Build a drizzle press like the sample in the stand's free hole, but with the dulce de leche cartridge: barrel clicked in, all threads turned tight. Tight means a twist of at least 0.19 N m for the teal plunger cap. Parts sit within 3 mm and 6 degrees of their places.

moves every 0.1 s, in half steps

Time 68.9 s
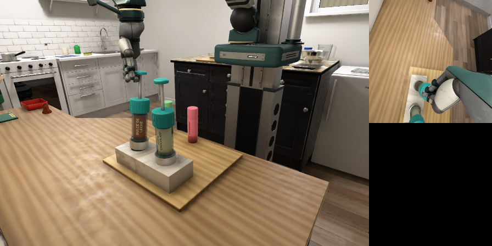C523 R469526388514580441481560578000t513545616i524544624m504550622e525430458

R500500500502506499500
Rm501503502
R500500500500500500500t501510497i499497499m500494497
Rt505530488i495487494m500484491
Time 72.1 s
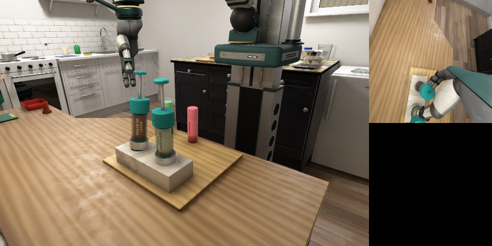C523 R469525389516579441475561575058t515510625i524584625m507583625e526428459

R531494529487430520500
R522494521493420521500
R508498506502412516500
R497498497510408514500
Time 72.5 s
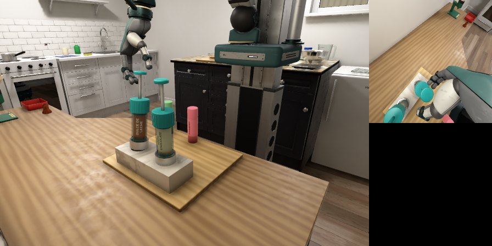C523 R474524393535579449435559548058t515510625i524584625m507583625e530422465

R494498491511406511500
R497498490511406511500
R501498487509406512500
R503500489509406512500
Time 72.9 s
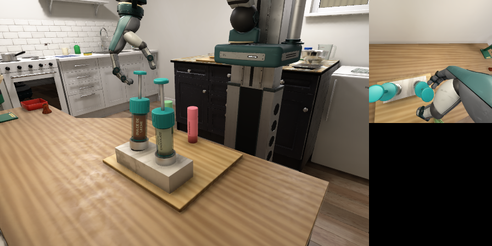C523 R474524393550586493414549488058t515510625i524584625m507583625e527426461

R503500489509406512500
R506500490511406511500
R508498490511406511500
R508500492509406512500
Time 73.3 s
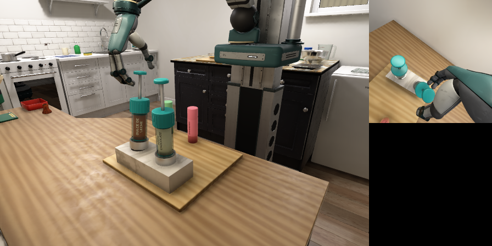C523 R474524392533589532438546436058t515510625i524584625m507583625e526429458

R509500495509406512500
R512500497509406512500
R512500497509406512500
R510500499509406512500
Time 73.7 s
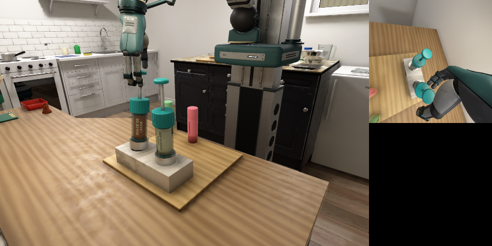C523 R475524392494587549490548413058t515510625i524584625m507583625e528429456

R511502501509406512500
R511502503509406512500
R510502506509406512500
R508500508509406512500
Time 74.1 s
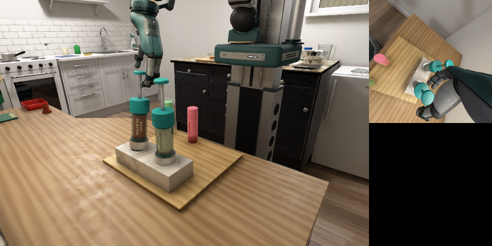C523 R476524392458582539538554425058t515510625i524584625m507583625e532427456

R507500511509406512500
R505502511509406512500
R503502510509406512500
R501502510510406514500
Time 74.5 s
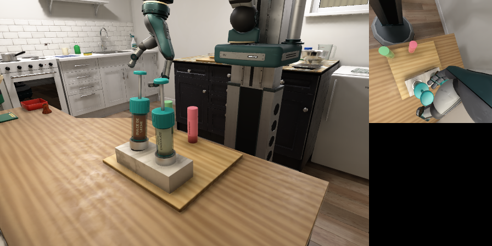C523 R476524393433574499572565478058t515510625i524584625m507583625e535423459

R499500511509410512500
R498500509509422510500
R497500505506454507500
R499500502501484502500
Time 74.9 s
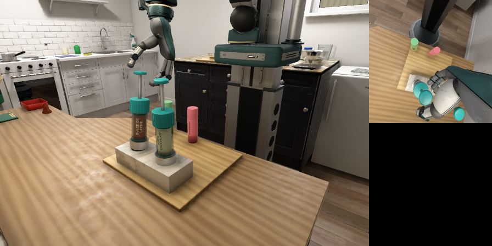C523 R476524393437570466567571522058t515510625i524584625m507583625e536420462

hold
R498500501500500500500
R498500501
Rt500504500i500495500m500495501
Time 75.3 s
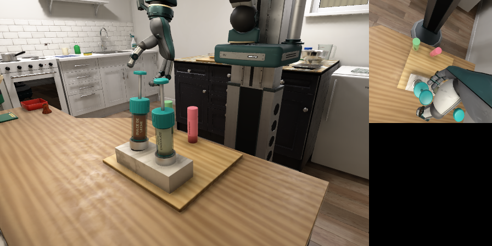C523 R476524393437570466566571523058t515510625i524584625m507583625e536420462

R496496499502502499500
R493494498503502497500t500504500i500495500m500495500
Rt500504500i500495500m500495500
R498500501500500500500t500504500i500495500m500494500
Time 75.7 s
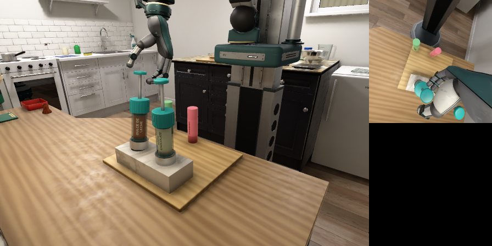C523 R475523393438571467568570523049t515514625i524579625m507578625e535421461

Rt500504500i500495500m500495500
Rt500504500i500495500m500495500
Rt500504500i500495500m500494500
Rt500505500i500495500
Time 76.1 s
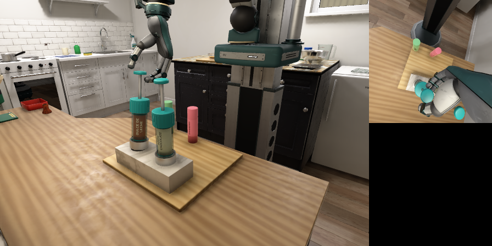C523 R475523393438571467567570523037t515519625i524572625m507571626e535421461

Rt500505500i500495500m500494500
R500500500t500505500i500495500m500494500
Rt500505500i500495500m500494500
Rt500505500i500495500m500494500
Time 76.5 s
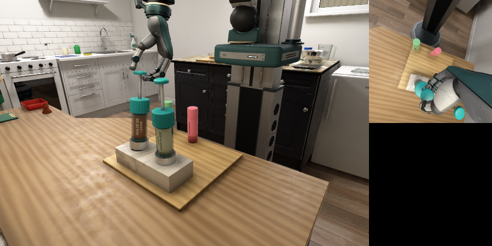C523 R475523393438571467567570523025t515525625i524566625m507564626e535421461

Rt500505500i500495500m500494500
Rt500506500i500495500m500494500
Rt500500499i500495500m500494500
Rt500503499i500499500m500498499
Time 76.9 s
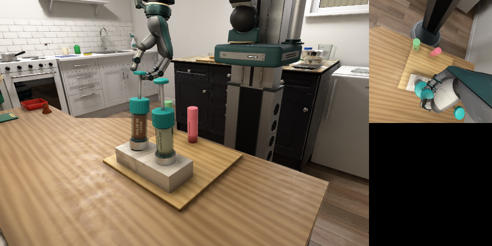C523 R475523393438571467567570523018t515527625i524561626m507558627e535421461

Rt501511497i499496498m499496497
Rt502520494i498494497m499493495
Rt502523493i498491497m499490495
Ri498491497
hold
Rt502519494m499489495
Rt503523492i499488496m499487494
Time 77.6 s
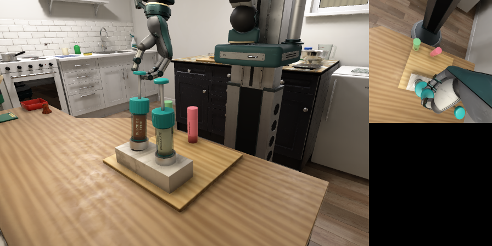C523 R475523393437570467567571523013t514531624i523560625m506558626e535421462

R501506498t505534485i498483493m499483490
R498512494501500498500t505535484i497483493m499482490
R495514491505500496500t505537483i496483493m499482490
R494514487509500494500i497484493
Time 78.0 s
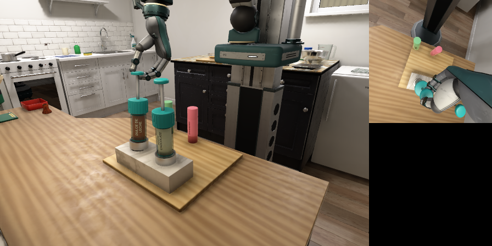C523 R474524391438571467567570523011t517530624i522557624m508555625e534422460

R492514488512500491500
R492516488514500490500
R492518488514500490500
R492518488514500490500
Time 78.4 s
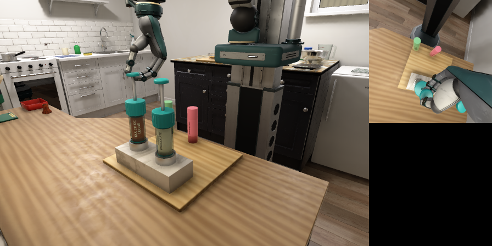C523 R471524388441575471570566527011t517530624i525556624m508555625e532426456

R492518488514500490500
R493520489512500491500
hold
hold
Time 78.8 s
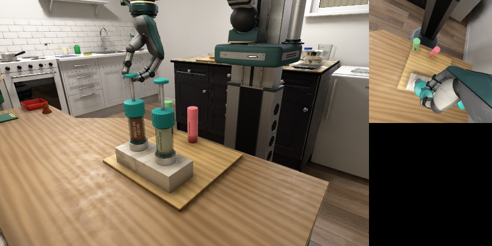C523 R471524387443578474572563529011t517530624i525556624m508555625e530430453

hold
R499520498507516494500
R501520498507536494500
R501520496507558494500
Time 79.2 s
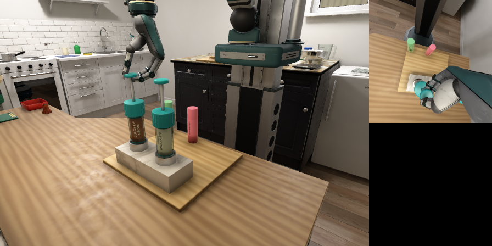C523 R471524387440578482576562520011t516530624i525556624m508555625e529431453

R502520493505578495500
R500518492505586495500
R500518492505590495500
R497518490505590495500
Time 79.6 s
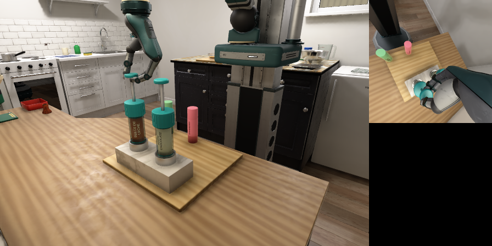C523 R471524386444580524571561465011t516530624i525557625m508555625e527437449

R495518491505592495500
R492520492503592497500
R490520492503594497500
R490520494501594498500
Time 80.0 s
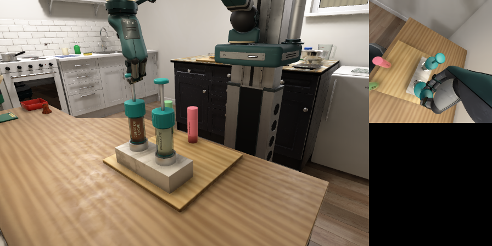C523 R470524386475580554533560427011t516530624i525557625m508555625e523445445

R489520497502596499500
R489518497500596500500
R487518499500596500500
R488518501500596500500
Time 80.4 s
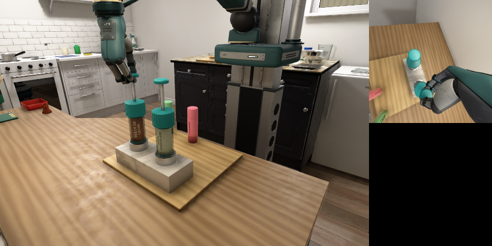C523 R469524386518579559478561424011t517530624i525557625m508554625e519451445

R488518501499596502500
R487518506499596502500
R489518507499592502500
R493518504497578503500
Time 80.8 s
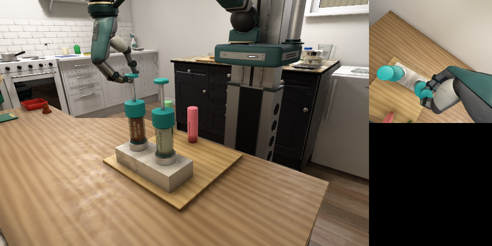C523 R468524386551579535435562456011t517530624i525557624m508554625e517449448

R495518504497558503500
R498518501497532503500
hold
hold
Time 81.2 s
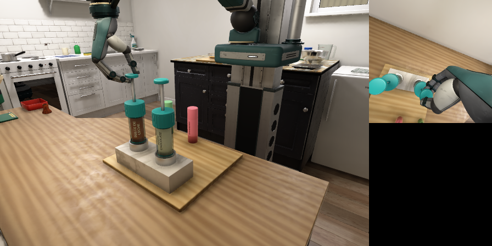C523 R468524387557579524427561470011t517530624i525557624m508555625e517446450

R497520497497512503500t504544477i495482491m496482488
R496522499497526503500t505548473i494479490m496479486
R496522501497540503500t506548472
R495524504499550502500t507548472
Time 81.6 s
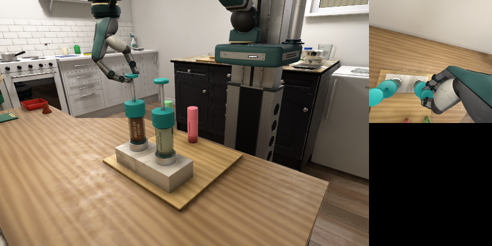C523 R468524387560579511422561488010t514530624i526556624m507555625e517445451

R495526505497556503500
R495526505497558503500
R496526507499558502500
R498528507499558502500
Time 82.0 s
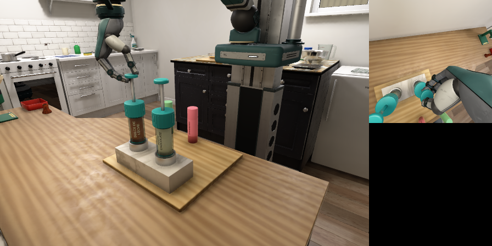C523 R468525387559579486423561521010t513529623i526555624m506554625e518441453

R500526506497558503500
R502526506499554502500
R502526506499546502500
R501526504499534502500
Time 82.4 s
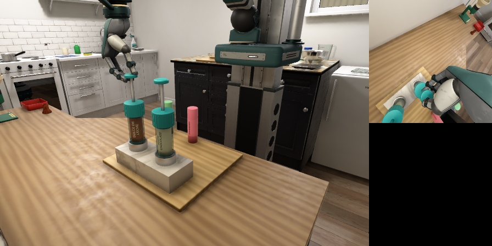C523 R468525388549580465435560546010t512530623i526555625m506554625e520436455

R501528502500520500500
hold
hold
R500528500498516501500
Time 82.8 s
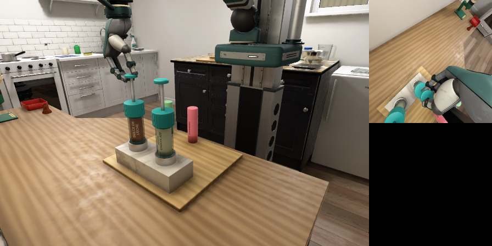C523 R468525388548580463437560550010t512530623i526555624m506554625e521435456

R502528501498530501500
R503528503500536500500
R503528503500536500500
R503528503500524500500
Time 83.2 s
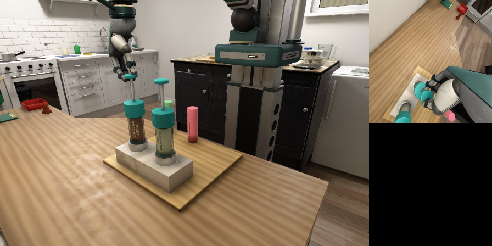C523 R468525388537580452451560563009t510530623i526555624m506554625e522433457

hold
hold
R500526500t508539483i494485493m499484490
R498522501t503514496i498495498m500494497
R498516501t500499500i500501500m500501500
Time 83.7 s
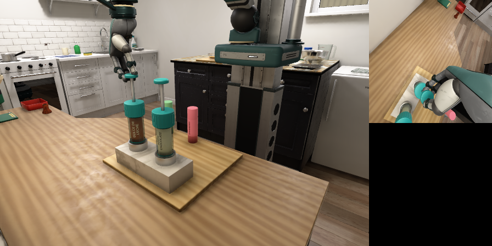C523 R468525388536580452452560564010t509529623i526555625m505554625e522433457

R500508500t501497500i501503500m501503500
R502504499t501497500i501506500m500506500
R501500498t504488500i501518500m500521499
Rt506474500i500528501m500530500
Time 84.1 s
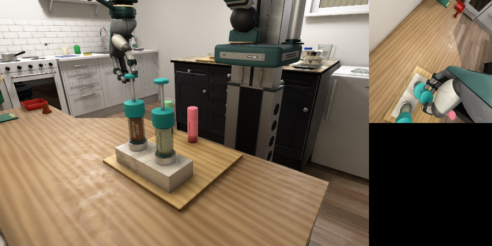C523 R468525388536580452452560564024t510523623i527562625m506562625e523432457

Rt507461499i501535501m500535501
Rt503470498i499533499m500533500
Rt501485499i497522499m500522500
Ri496511498
